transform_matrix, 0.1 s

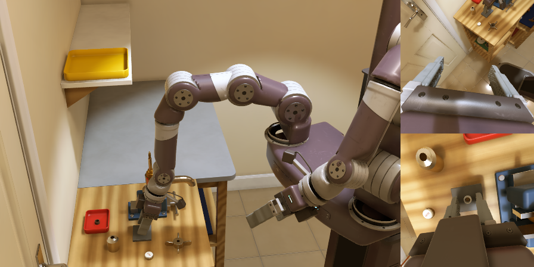R 480 -332 814, 32 -11 -94, -33 -94 0, 36. L 321 118 1150, 46 -49 -74, -89 -29 -36, 94. Base. Camera 809 804 1871, -36 -77 -52, -91 42 0
right matrix: 0.889 -0.329 0.318 0.480 -0.309 -0.944 -0.114 -0.332 0.338 0.003 -0.941 0.814; gripper: 0.036
left matrix: 0.035 -0.887 0.461 0.321 -0.825 -0.286 -0.487 0.118 0.564 -0.363 -0.742 1.150; gripper: 0.094
base: 0.000 0.000 0.000

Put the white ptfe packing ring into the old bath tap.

right matrix: 0.889 -0.329 0.320 0.479 -0.308 -0.944 -0.114 -0.332 0.340 0.002 -0.941 0.806
left matrix: 0.034 -0.886 0.462 0.321 -0.825 -0.286 -0.488 0.118 0.564 -0.364 -0.741 1.150
